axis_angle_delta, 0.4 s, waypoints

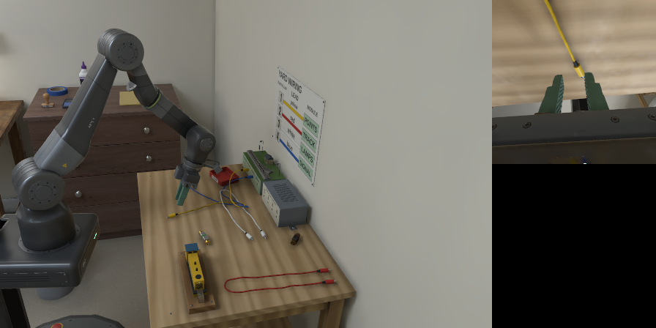R 431 172 62, -34 -12 -93, 22 -97 4, 27. Base. Camera 533 -1015 815, 9 88 -46, 100 -8 4

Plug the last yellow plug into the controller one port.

position: -1.2 -1.2 -1.5; rotation: -0.04 0.05 1.00 3.8
base: 0.0 0.0 0.0
